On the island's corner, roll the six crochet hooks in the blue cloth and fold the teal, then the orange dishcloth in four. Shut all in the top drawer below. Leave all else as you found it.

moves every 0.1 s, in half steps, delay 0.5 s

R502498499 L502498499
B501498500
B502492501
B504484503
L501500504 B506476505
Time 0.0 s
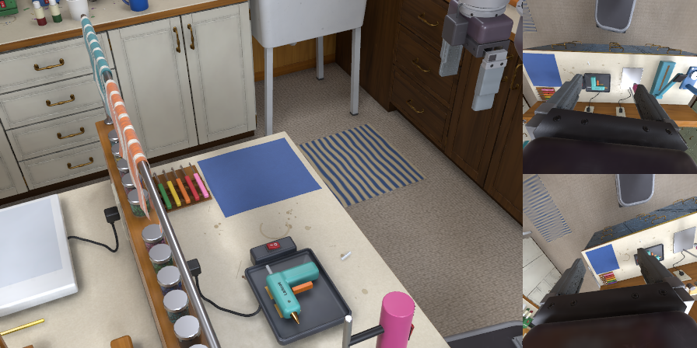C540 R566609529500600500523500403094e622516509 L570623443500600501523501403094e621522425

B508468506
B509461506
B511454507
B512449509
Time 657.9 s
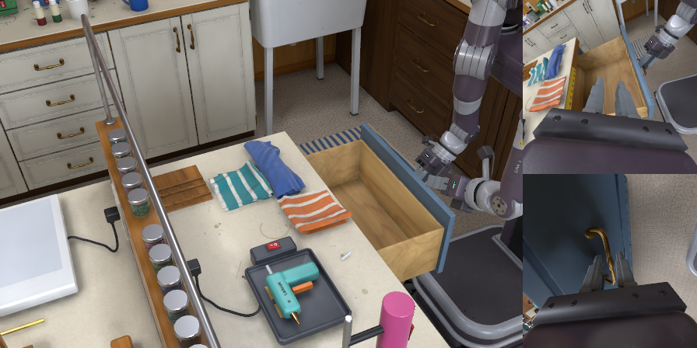C540 R592785561438574474569567527024e618676560 L587726504459547578584552513024e623632468

R512486506e511496481 L474498506486504521500e489500512
R512486506e509492485 L473498504488504520500e490500513
R511484507e510488490 L473498504488502520500e490502513
R508482504e507488489 L475496504486502521500e492502512
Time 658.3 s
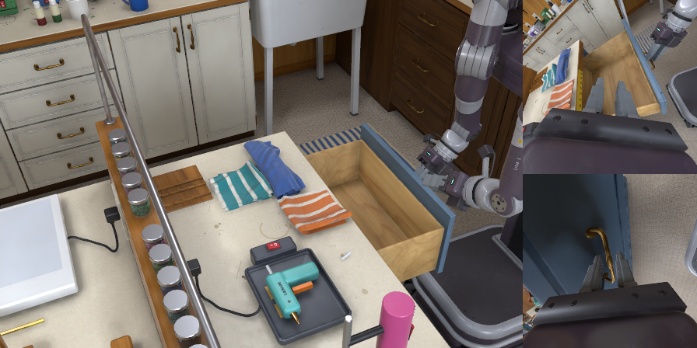C540 R594784562438574474569567527024e620676558 L583726505453548575575566505024e622632469

R504480502502500499500 L478498505485502520500e494500512
R503478503503500495500 L480498503484504518500e496500514
R501474504502500493500 L480498503484504518500
R499468506502500493500 L483500504484502518500
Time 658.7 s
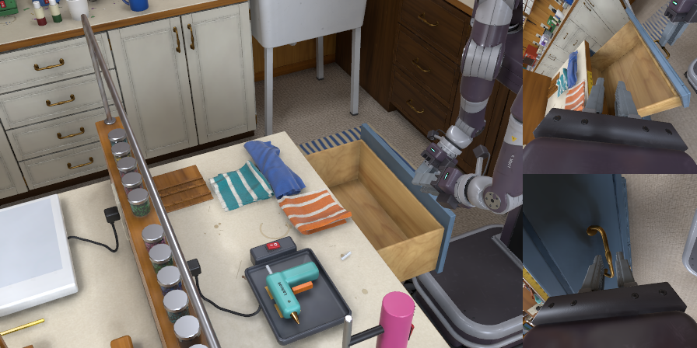C540 R596781563438574475569567527024e622674555 L577726505448547571564577496024e620632472

R498462507502500493500 L483500504484502518500
R498460507504500492500 L484498503483502517500
R498460507504500492500 L484498503483504517500
R497458505503500495500 L484498503484504518500
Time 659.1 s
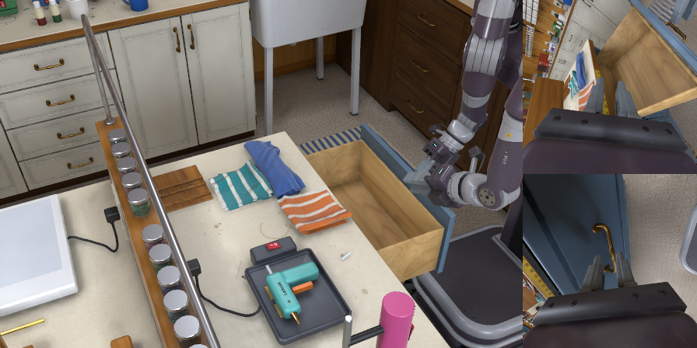C540 R597776563440577476571564528024e620668554 L572726506443547568552584485024e619632474

R495458507503500495500 L484500503484502518500
R495462507502500493500 L484498503484502518500
R494464505501500494500 L484498503483504517500
R493466503500500497500 L484498503481504515500
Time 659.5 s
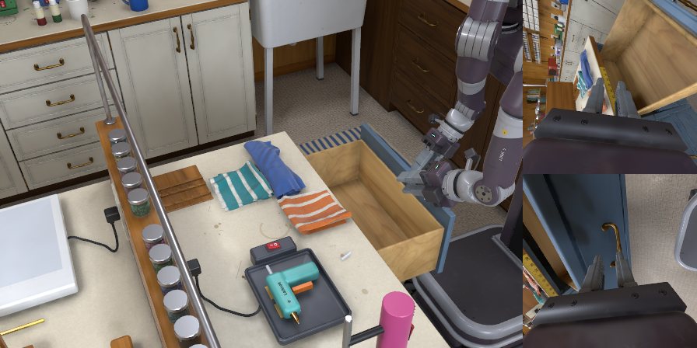C540 R596767564445581478575559530024e614658555 L568726506439548563541587473024e618632477

R491468502 L486500501480502513500
R490470503 L486500501482502512500
R487470503500500500500 L486498501481504515500
R484470500 L487498500481504515500
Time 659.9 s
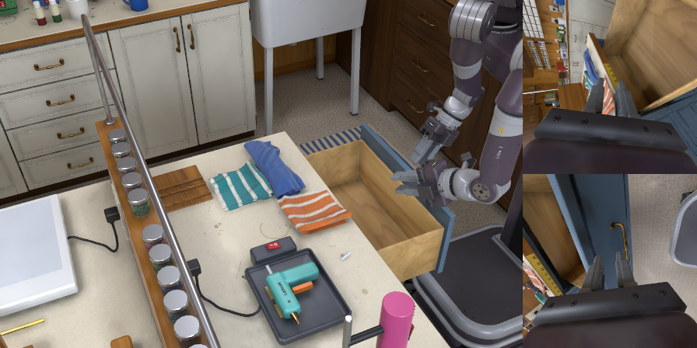C540 R595759566449584479577555531024e609647557 L565726506434547559528588462024e617632479

R483472498502500499500 L487500500480502513500
R484472500 L487500500480502513500
R483474498 L487498500481504515500
R483476498500500500503 L487498500481504515500
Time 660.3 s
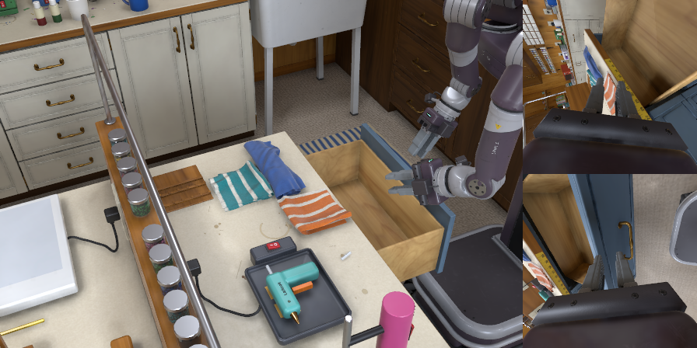C540 R593752566450584479578554531024e606640560 L561726506431548554518584449024e616632482

R483478495498500501500 L490500500482502512500
R481478492498500504505 L490500500480502511500
R480480491498500507500 L490500500478504510500
R480480491498500507503 L489500499478504510500
